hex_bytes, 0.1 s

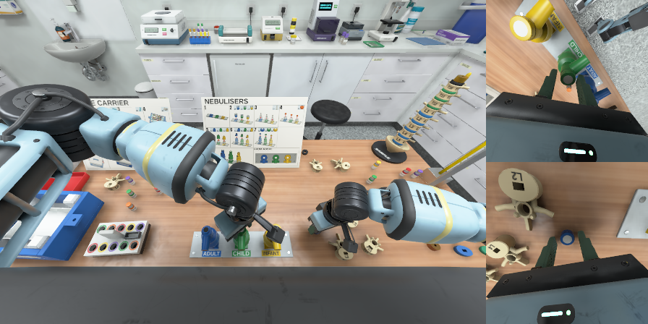R 257 570 178, -2 100 0, -96 -2 -28, 41. L -5 451 141, -1 100 0, -78 0 -62, 38. Base. Head 0 50. Camera 592, 0 77 64, 100 0 0

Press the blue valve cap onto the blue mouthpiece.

8018008138008008009F7800800800800800800A81800800800800800
